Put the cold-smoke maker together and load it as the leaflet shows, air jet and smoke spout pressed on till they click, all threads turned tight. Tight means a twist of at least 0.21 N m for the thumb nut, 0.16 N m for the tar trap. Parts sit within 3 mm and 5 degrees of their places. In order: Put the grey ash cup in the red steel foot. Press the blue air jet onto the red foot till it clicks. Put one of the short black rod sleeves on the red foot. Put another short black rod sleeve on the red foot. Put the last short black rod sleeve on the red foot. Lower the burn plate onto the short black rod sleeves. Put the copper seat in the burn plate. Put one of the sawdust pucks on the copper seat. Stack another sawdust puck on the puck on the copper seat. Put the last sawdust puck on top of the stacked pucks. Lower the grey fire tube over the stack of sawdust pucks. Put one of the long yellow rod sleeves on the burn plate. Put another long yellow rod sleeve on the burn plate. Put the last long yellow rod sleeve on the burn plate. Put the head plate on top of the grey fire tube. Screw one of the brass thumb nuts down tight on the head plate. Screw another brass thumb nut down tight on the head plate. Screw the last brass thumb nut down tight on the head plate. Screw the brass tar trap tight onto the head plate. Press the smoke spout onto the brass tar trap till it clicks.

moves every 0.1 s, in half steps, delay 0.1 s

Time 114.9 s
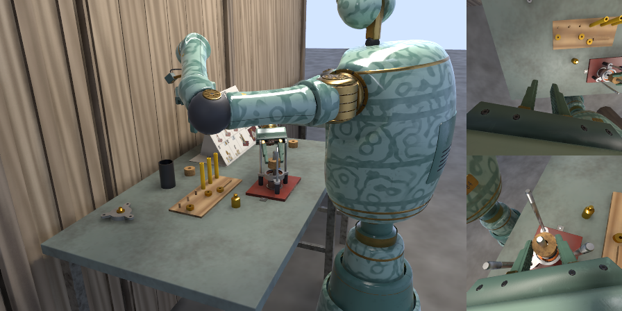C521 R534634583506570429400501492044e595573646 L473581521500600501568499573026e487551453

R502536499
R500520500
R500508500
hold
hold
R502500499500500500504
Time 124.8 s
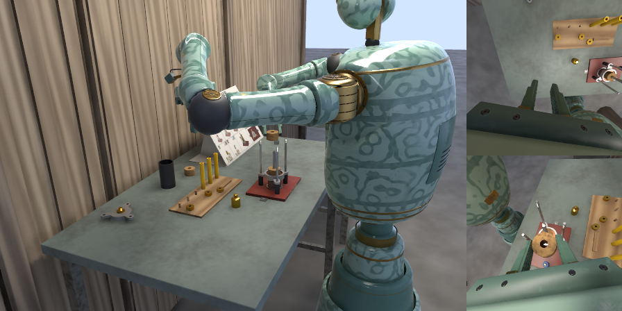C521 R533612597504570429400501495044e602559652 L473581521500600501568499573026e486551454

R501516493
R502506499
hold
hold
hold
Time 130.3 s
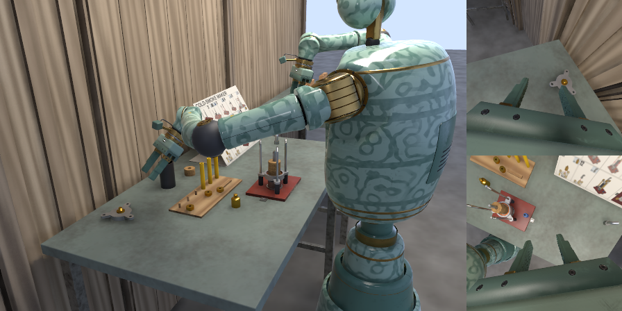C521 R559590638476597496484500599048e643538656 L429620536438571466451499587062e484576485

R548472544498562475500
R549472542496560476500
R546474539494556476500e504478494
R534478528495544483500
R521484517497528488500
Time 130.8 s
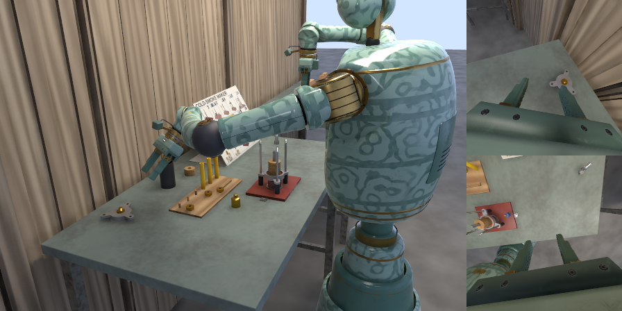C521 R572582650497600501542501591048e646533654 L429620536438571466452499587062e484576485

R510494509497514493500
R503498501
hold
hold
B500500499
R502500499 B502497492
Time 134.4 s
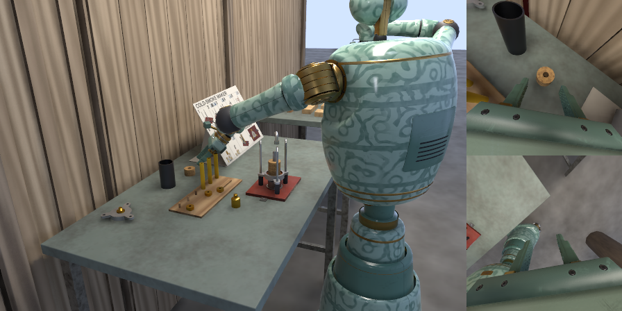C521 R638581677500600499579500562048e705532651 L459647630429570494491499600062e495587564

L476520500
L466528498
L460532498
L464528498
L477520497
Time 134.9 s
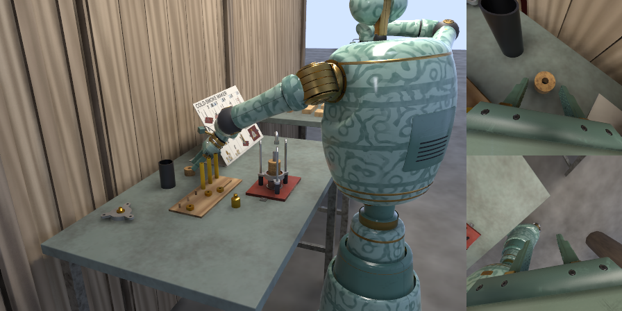C521 R638581677500600499579500562048e705532651 L452653630429571494491499600062e496588566

L488510497
hold
hold
L502498499500500500497
hold
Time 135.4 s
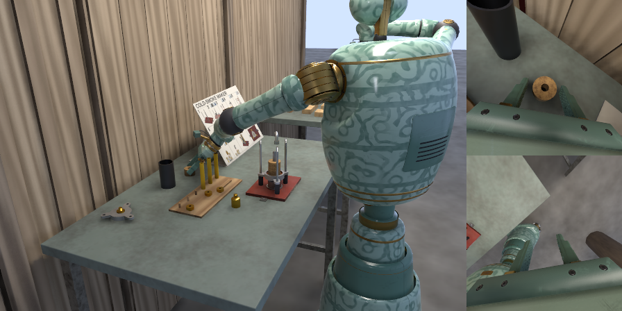C521 R638581677500600499579500562048e705532651 L449656630429570494491499600062e497589567

L500500500500500500497
hold
L500498500500500500497
hold
L502498499500500500497
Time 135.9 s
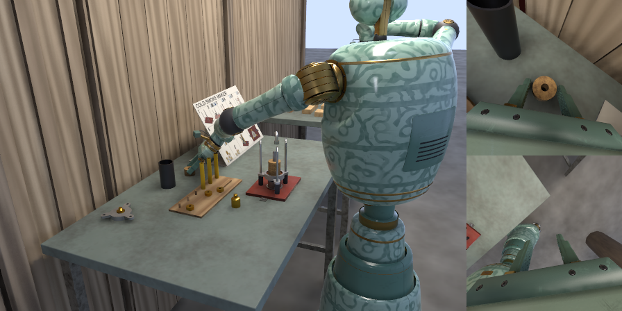C521 R638581677500600499579500562048e705532651 L449656630429571494491499600053e497589567

hold
L499500498500500500497
hold
L499500498500500500497
hold
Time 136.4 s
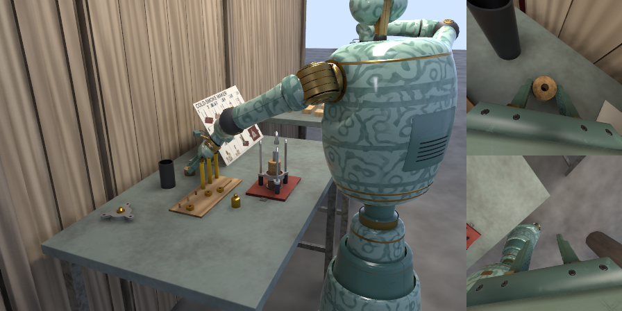C521 R638581677500600499579500562048e705532651 L449656630429571494491499600044e497589567

L502498499500500500497
hold
hold
hold
L500486500
L503468501500502500500
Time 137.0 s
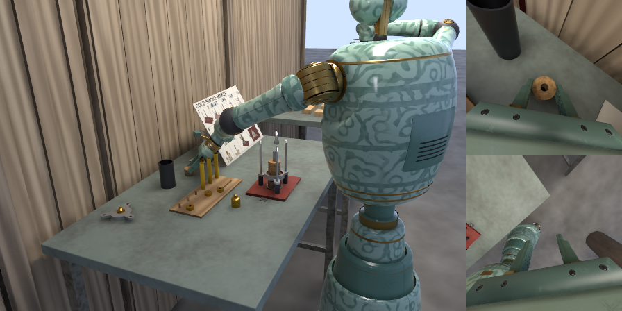C521 R638581677500600499579500562048e705532651 L449656630429571494491499600044e497588566

L519448509502508499500
L539434518502516499500e473470479
L554428524500522500500
L565430528498526501500
L568434531498528501500
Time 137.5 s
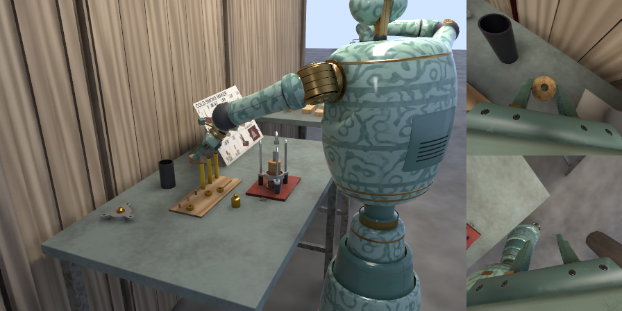C521 R638581677500600499579500562048e705532651 L458640634429571505505499600044e491582561

L568434531500528500500
L571432528500528500500
L574436524499530498500
L579438520500532500500
L584442511500534500500
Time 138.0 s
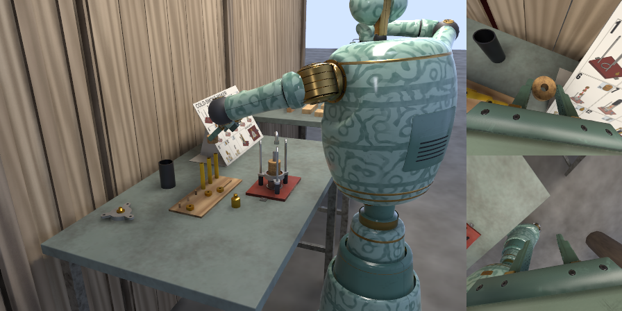C521 R638581677500600499579500562048e705532651 L478622642433571524533499595044e489577561

L586446506500534500500
L587450499500534500500
L587456494499534498500e495480502
L587460490499534498500
L589464483500534500500
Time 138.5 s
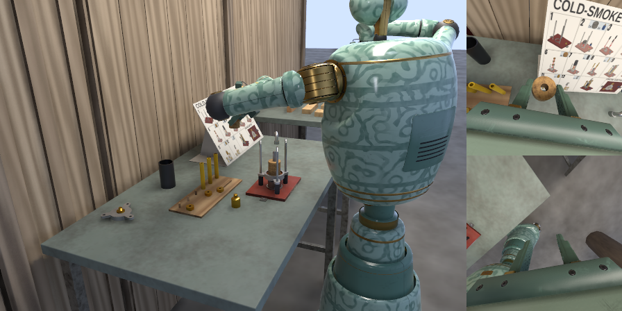C521 R638581677500600499579500562048e705532651 L499609642443570542559499581044e488573561

L589466478500534500500
L586470477500534500500
L580472478498532501500
L562480481497524499500
L540488487499516498500
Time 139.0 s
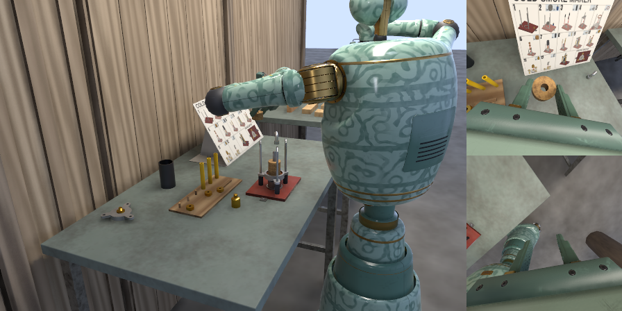C521 R638581677500600499579500562048e705532651 L524600636460570559582500557044e488570563

L519494494
hold
hold
hold
B496503498
B489508494
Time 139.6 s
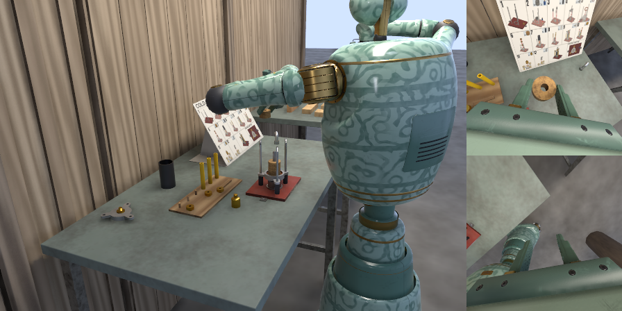C521 R638581677500600499579500562048e705532651 L528599635463571560585499553044e488569563

B482513489
B475519485
B469524482
B464527480
B460529478
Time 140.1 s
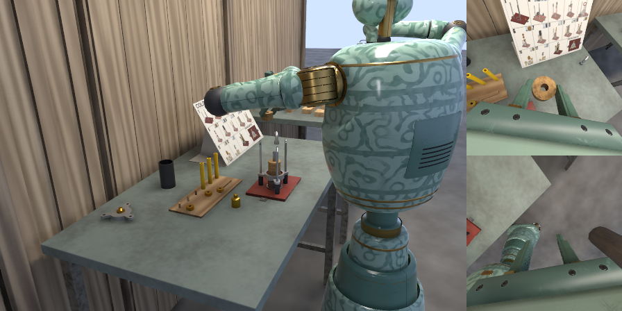C521 R643581660500600499582501557048e708532626 L530599624466571562588500548044e486569552

B458531476
B458533475
B459532476
B460530477
B463527479
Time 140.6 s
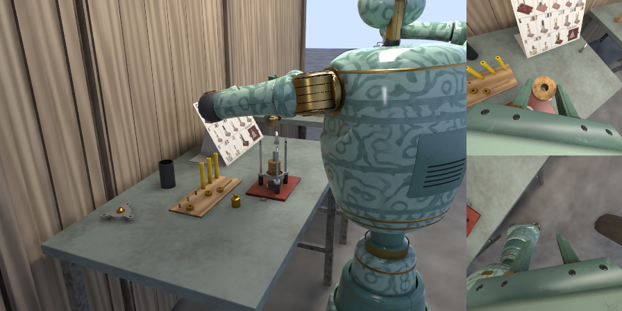C521 R648581628500600499587500549048e710532589 L532599602472571565592499540044e482569536

B467524481
B473520485
B480516488
B487510492
hold
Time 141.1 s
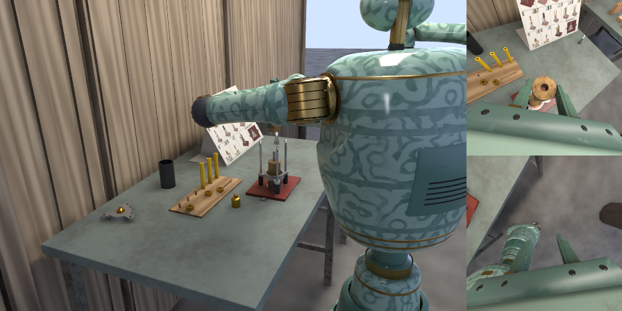C521 R650581607500600499590500544048e710532567 L533599588476570567594499534044e479569526

hold
hold
hold
hold
L501498497
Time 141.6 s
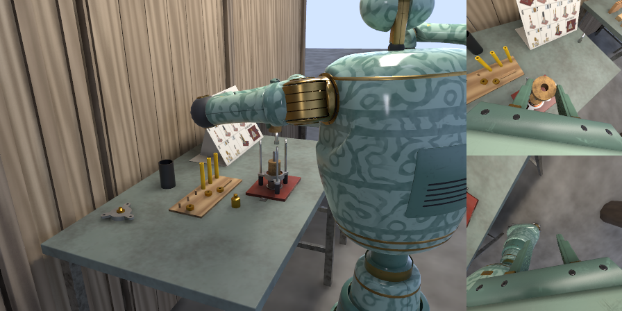C521 R650581607500600499590500544048e710532567 L533599589476571567594499534044e479569526

hold
hold
hold
hold
L499512498
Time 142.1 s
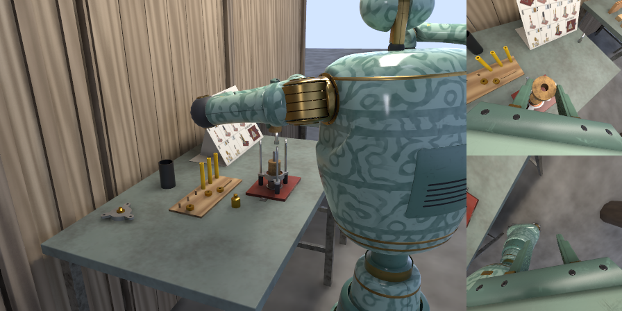C521 R650581606500600499590500544048e710532567 L533599588476571567594499534044e479569526

L497530497
L496550495
L496564495
L498554496
L501536497
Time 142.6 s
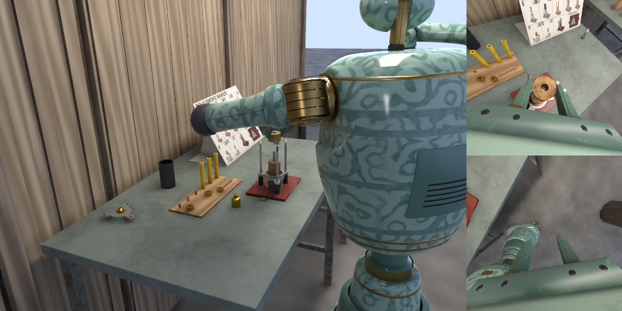C521 R650581606500600499590500544048e710532567 L533609588476571567594500534044e479576524

L502518499
hold
hold
hold
L501508497501500502500
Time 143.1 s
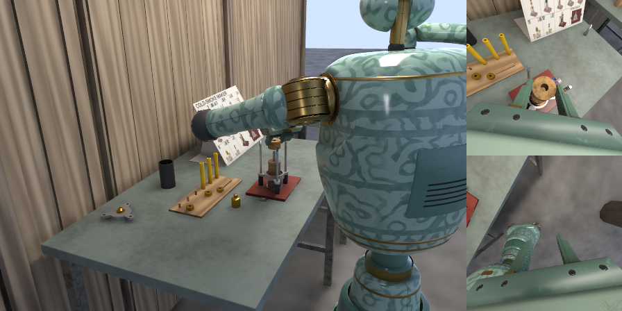C521 R650581606500600499590500544048e710532567 L533615588476571567594500534044e479578522

L500518496
L499524498
L500528500
L499536498
L499540498
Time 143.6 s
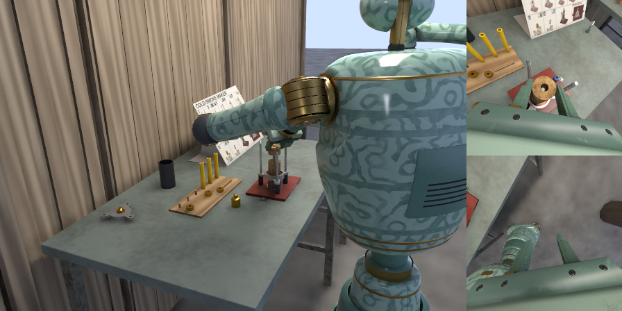C521 R650581606500600499590500544048e710532567 L533621588475570567594500534044e480581522

L499532498
L502520499
L502510499
hold
hold
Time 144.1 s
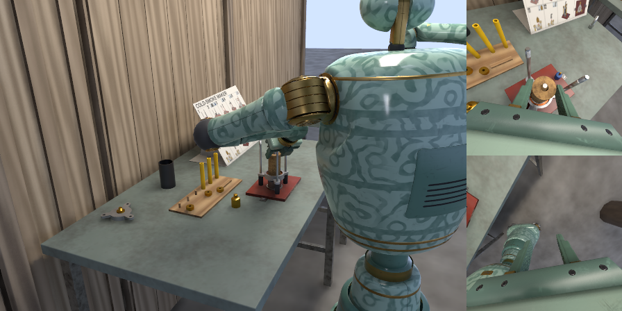C521 R650581606500600499590500544048e710532567 L533627588475570567594500534044e481585520

L499502498500500500504
hold
hold
hold
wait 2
L500482500
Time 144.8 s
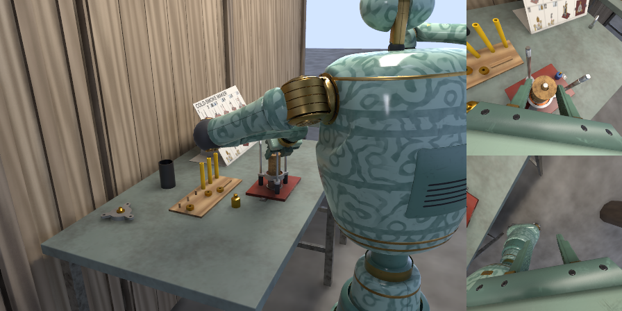C521 R650581606500600499590500544048e710532567 L533628588475570567594500534048e481585520

L500464500
L500442500
L497426499
L489424500499498498500
L475438502497496499500
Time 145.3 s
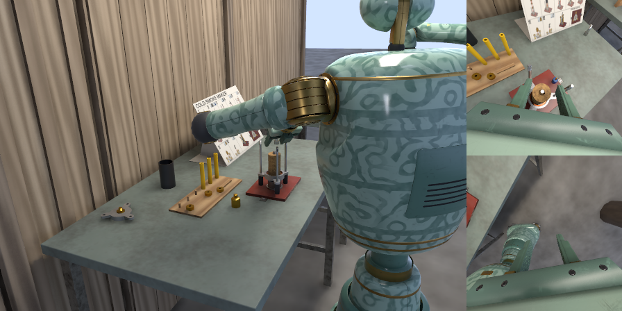C521 R650581606500600499590500544048e710532567 L532611588476570567594500535048e479577522

L443464505496490500500
L414486508495486498528
L401500509494484496500
L400508507492484497500
L398514508492484497500
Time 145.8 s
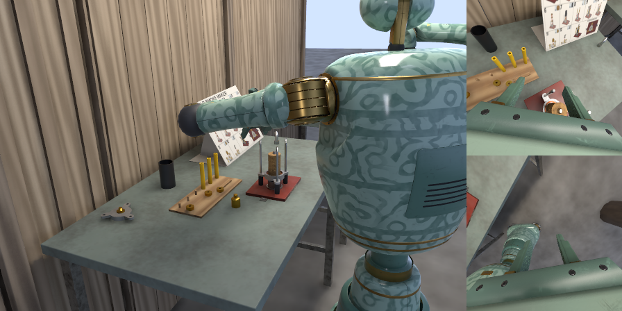C521 R650581606500600499590500544048e710532567 L509608590470575559589500546076e470571511

L399520510494484496500
L403524508494484496500
L402528506494482496500
L403530508494484496500
L406532509494484496500
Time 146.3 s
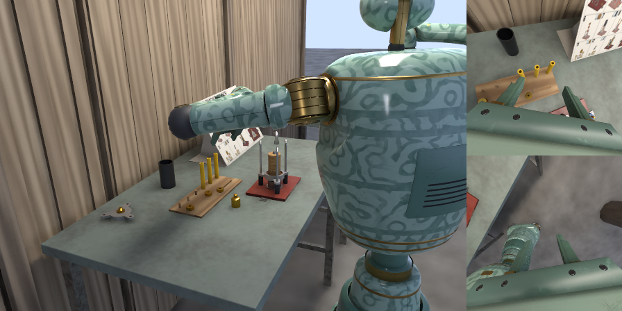C521 R650581606500600499590500544048e710532567 L482615592464580549581499559076e467570501

L405534507494484496500
L405536507496484495500
L407536508496484495500
L407536508494484496500
L409536507494486496500
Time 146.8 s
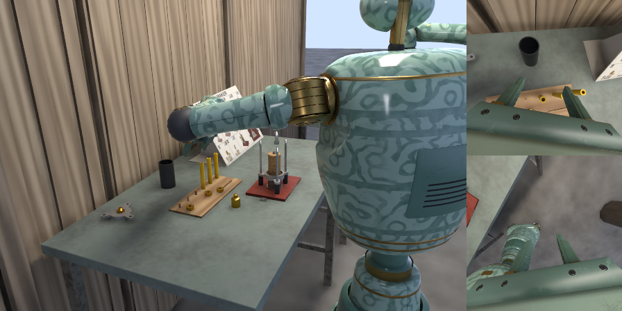C521 R650581606500600499590500544048e710532567 L455625594462584539570499571076e467571501

L416534507496486495500
L437526506498490496500
L462516504499494498500
L484506503
hold
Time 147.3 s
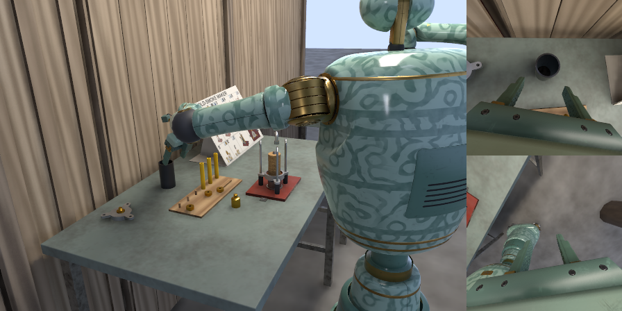C521 R650581606500600499590500544048e710532567 L440631595462586533564499577076e469573505

hold
hold
hold
hold
L491508509
L478518520
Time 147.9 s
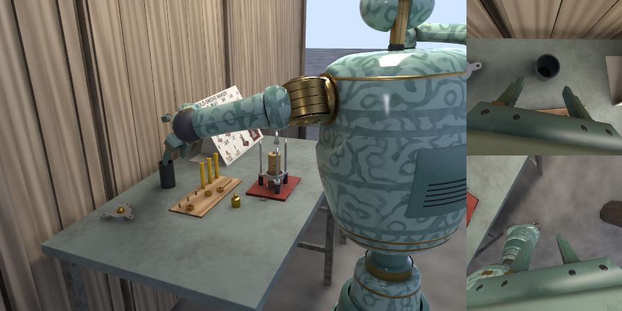C521 R650581606500600499590500544048e710532567 L439632597461586534565499576076e469574507

L467528530499498498500
L463532534
L468528527
L479520518501500502500
L489510509
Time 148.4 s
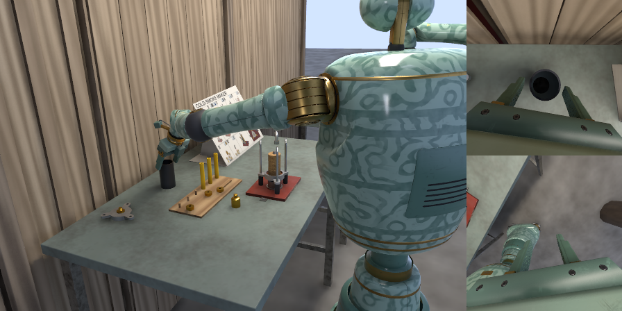C521 R650581606500600499590500544048e710532567 L431640604462587533564499577076e477577519

hold
hold
L499498498500500500460
L499498498500500500460
L500498500500500500460
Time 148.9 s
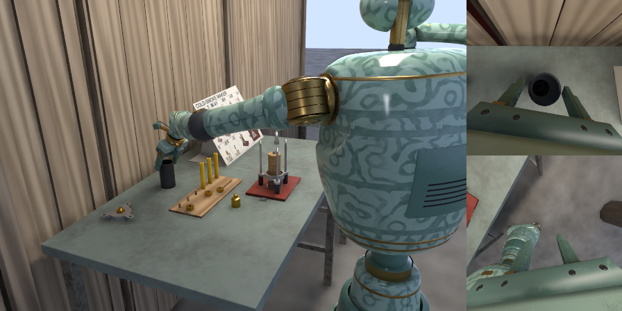C521 R650581606500600499590500544048e710532567 L430640604462586533564499577057e477577520

L502500499500500500490
L502500499500500500490
L502500499500500500490
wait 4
L500484500
L504464498500502500500
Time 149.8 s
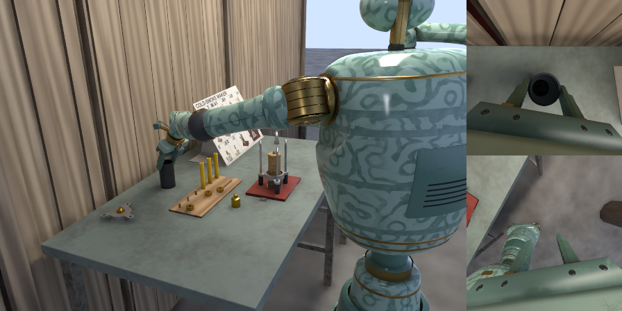C521 R650581606500600499590500544048e710532567 L431640604461586533564499577057e477577520

L518442496502504499500e475472474
L536430493502508499500e469468465
L554424489500512500500e471470460
L567422488500514500500e474470461
L573420487500516500500
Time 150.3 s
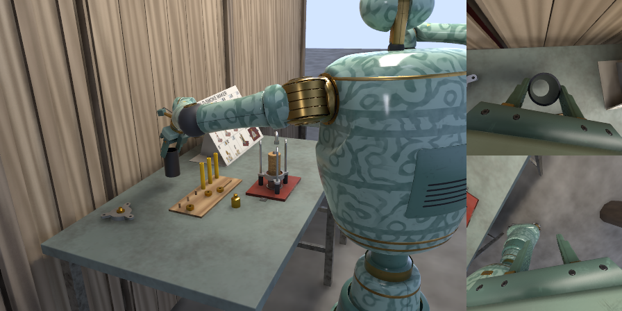C521 R650581606500600499590500544048e710532567 L438625603464586535568499573057e471571513

L575422486500516500500
L576420488500516500500
L574422489500518500500
L573420487502518499500
L575420486501516497500
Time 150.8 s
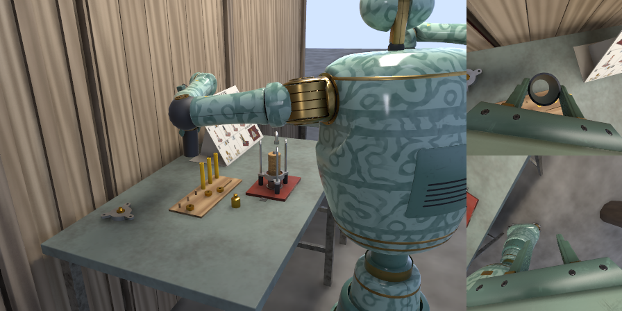C521 R650581606500600499590500544048e710532567 L460602599470586541580500560057e467562505

L575422486499516498500
L576422488500516500500
L580426489500518500500
L584432487500518500500
L589438484500520500500
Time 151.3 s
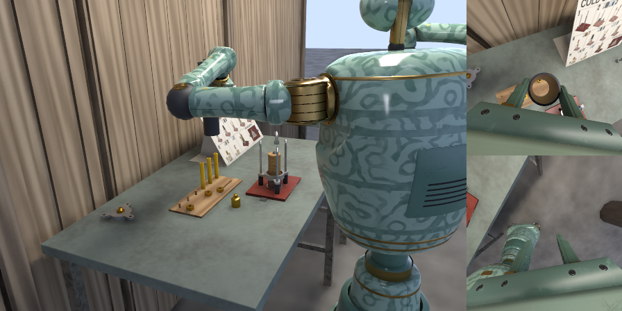C521 R650581606500600499590500544048e710532567 L479584596476586544588499548057e467556507

L596448484500522500500
L602466483500522500500
L604488482500522500500
L602516483500524500500
L597536483500522500500e511508526
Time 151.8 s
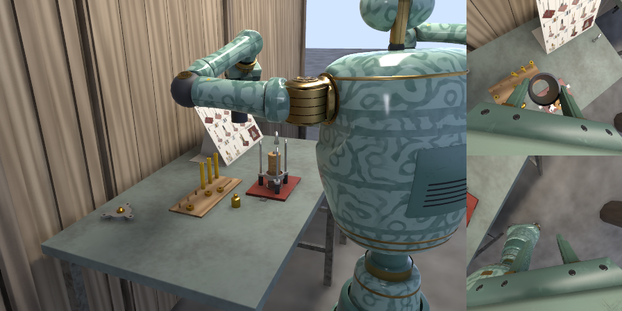C521 R650581606500600499590500544048e710532567 L508574592486586549596500528057e470551515

L593550483501520497500e514516527
L587558483499520498500
L570568486500516500500
L552570490500512500500
L529558492
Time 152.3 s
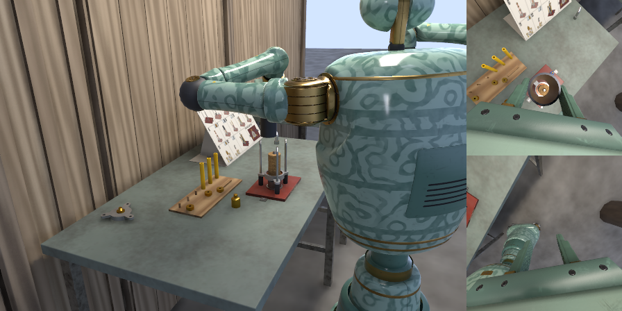C521 R650581606500600499590500544048e710532567 L530589588494586550599500512057e474556521

L509540496
L501520497
hold
hold
hold
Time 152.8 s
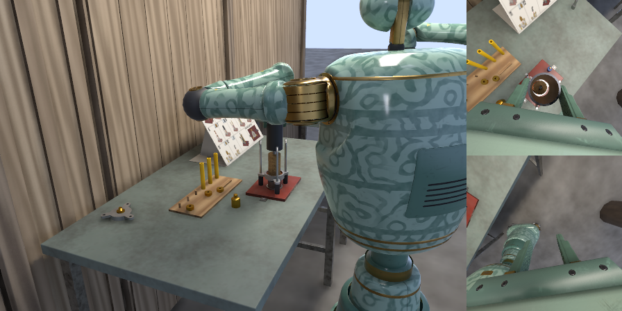C521 R650581606500600499590500544048e710532567 L533599588496586550600500509057e475562522

L500506500
L500516500
L499524498
L501532497
L501546497
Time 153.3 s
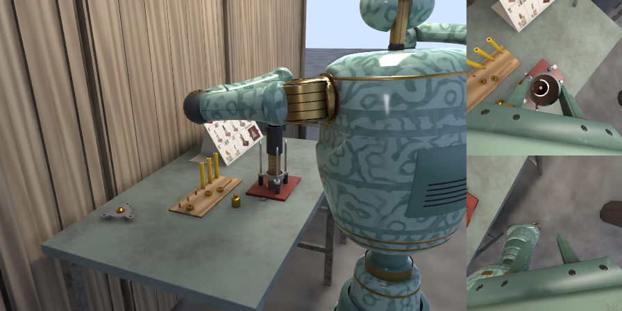C521 R650581606500600499590500544048e710532567 L533605588495586550600500509057e475566521

L499560498
L499564498
L501558497
L501540497
L501526497
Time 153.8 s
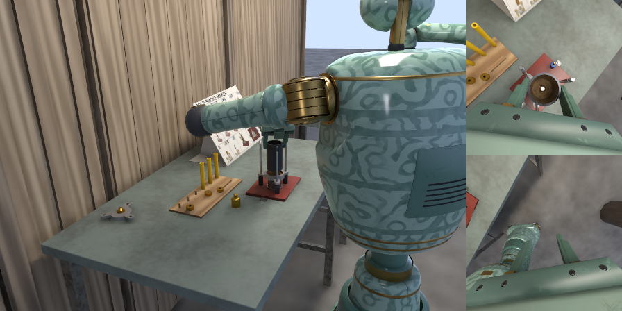C521 R650581606500600499590500544048e710532567 L533620588495586550600500509057e476575519

L501518497
L499512498
L499506498
hold
hold
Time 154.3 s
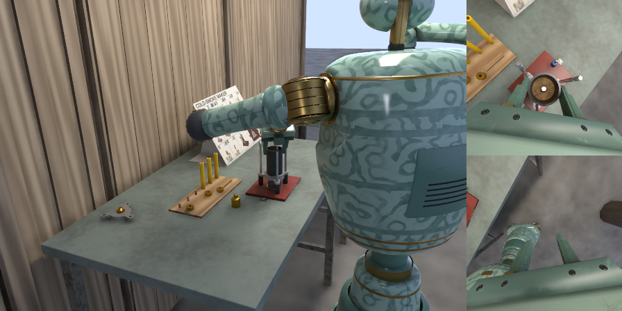C521 R650581606500600499590500544048e710532567 L533624588495586550600500509057e476577518

L500500500500500500510
L500500500500500500508
hold
hold
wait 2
L501484497
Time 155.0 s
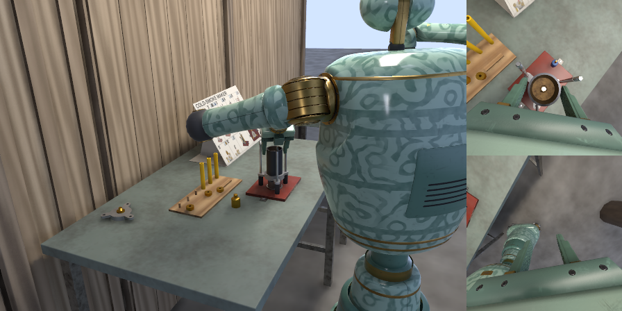C521 R650581606500600499590500544048e710532567 L533624588495586550600500509065e476577518

L501464497
L500442500
L495430502500498500500
L474444511500488500500
L452472521497476499467
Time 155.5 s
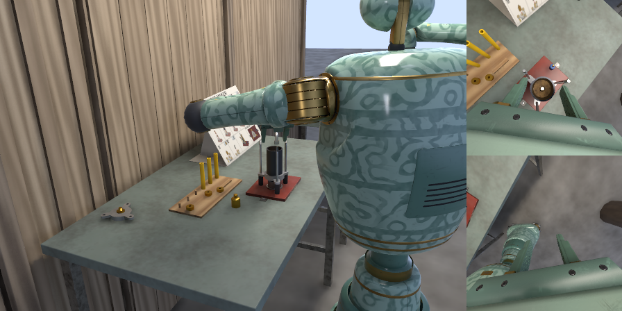C521 R650581606500600499590500544048e710532567 L531610589494586550599500513065e475569520

L431502533496464500500
L415520540496454500500
L407530541497452499500
L409532540497452499500
L409534540497452499500
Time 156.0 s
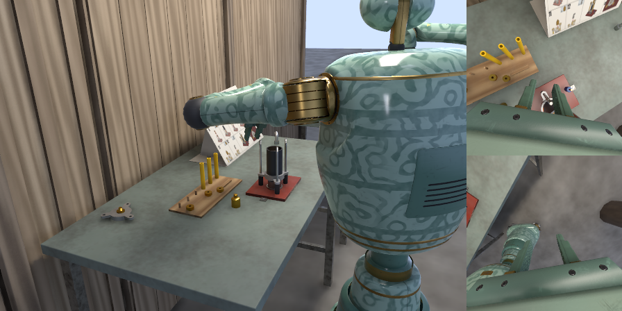C521 R650581606500600499590500544048e710532567 L508615599477588540586499551032e475569521

L410534540497452497500
L414534538497452497500
L420532536497456499500
L438524528500466500500
L462514517502478499500
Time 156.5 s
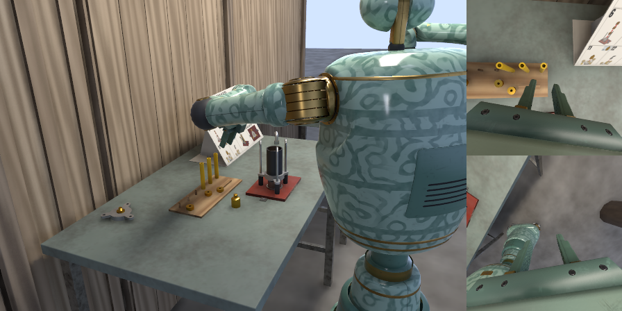C521 R650581606500600499590500544048e710532567 L487623609466590526560499580032e479571526

L481506506500490500500
L494502501
hold
hold
L492508508
L482520514
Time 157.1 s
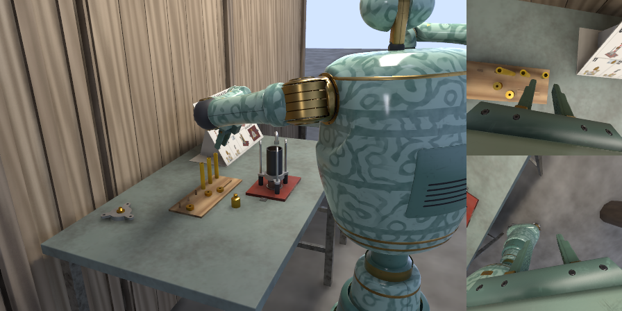C521 R650581606500600499590500544048e710532567 L483625610465590524554499584032e482572528

L475532518
L475540518503500501500
L483542512
L493540505
L498536501500500500500
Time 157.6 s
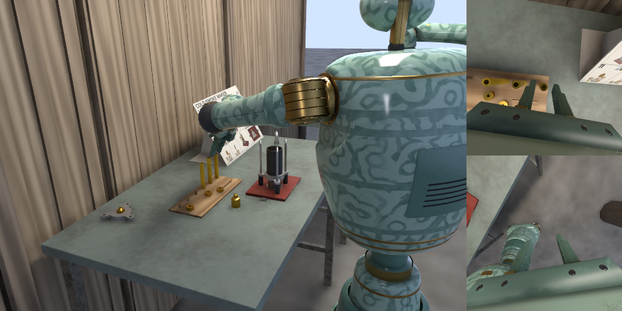C521 R650581606500600499590500544048e710532567 L478634614464590524554499584032e484575530

L500528500
L502516499
hold
L499498498
L499498498500500500480
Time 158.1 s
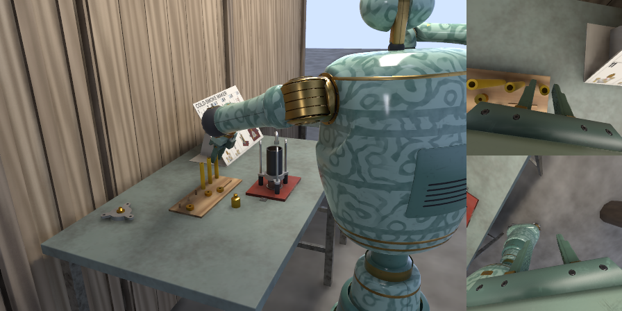C521 R650581606500600499590500544048e710532567 L478640615464590524554499584032e486578531

hold
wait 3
L500498500500500500496
hold
hold
L499482498
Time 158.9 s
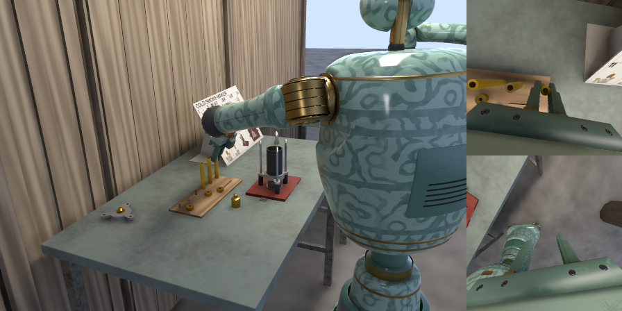C521 R650581606500600499590500544048e710532567 L478640615464590524554499584015e486578531

L501464497
L505448496
L513438490500504500500
L532436473500512500500
L553438457500518500500
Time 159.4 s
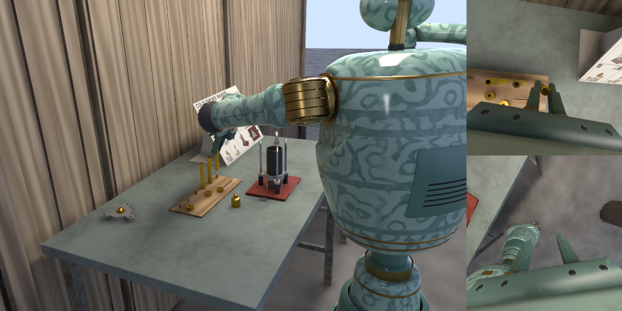C521 R650581606500600499590500544048e710532567 L479629614465590525555499583015e483574529

L564440447500520500500
L570442445497522499500
L573442443497522499500
L573442442497522499500
L573444442498524501500
